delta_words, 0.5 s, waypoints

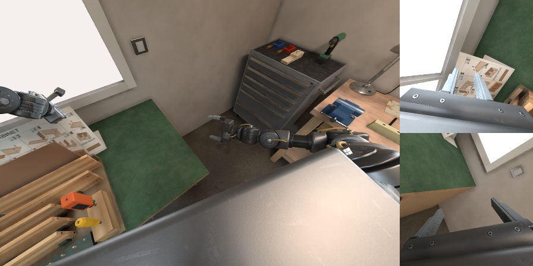R 63 581 443, -80 35 49, -11 -88 46, 110. L -646 443 430, -46 70 55, 54 71 -45, 36. Base. Head -21 55. Camera 766, 0 82 57, 100 0 0

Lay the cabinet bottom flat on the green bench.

R right 1 L right 0 tipaway 0 B548505613
